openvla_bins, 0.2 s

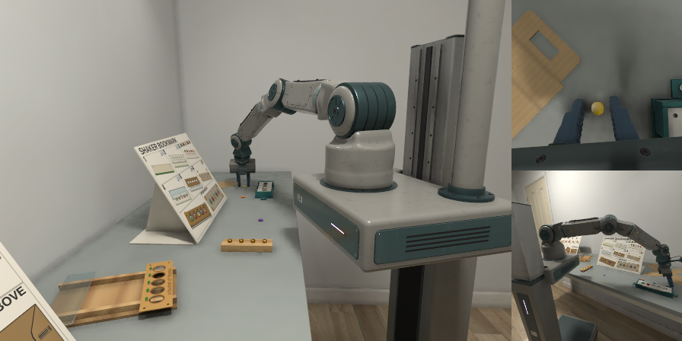R -53 60 1445, 3 84 55, 100 -1 -3, 29. Base. Camera 362, -3 -98 -20

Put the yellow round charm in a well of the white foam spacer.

128 128 128 128 128 128 30 128 128 128
